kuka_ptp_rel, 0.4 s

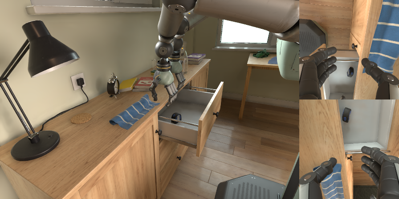R joints 107 6 -118 85 -64 15 -11, 572 -12 311, 7 1 -100, -100 1 -7, 54, tips 0 -37 145, 23 35 147, 0 35 147, -23 35 147. L joints 110 29 -120 101 -66 9 -20, 546 160 310, 6 0 -100, 100 0 6, 55, tips 0 37 145, 23 -35 146, 0 -36 146, -23 -36 147. Torso joints 691. Base. Camera 206 828 667, 47 -77 -43, -86 -50 -6

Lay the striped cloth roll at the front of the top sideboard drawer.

R: PTP_REL {A1 0.20, A2 0.53, A3 0.19, A4 0.94, A5 0.01, A6 -0.36, A7 0.34}
R: GRIP(56.1)
L: PTP_REL {A1 0.20, A2 -0.04, A3 0.16, A4 0.58, A5 -0.18, A6 -0.18, A7 0.56}
L: GRIP(55.8)
SET_base({forward 52.1, left 89.7, turn_left -0.01})
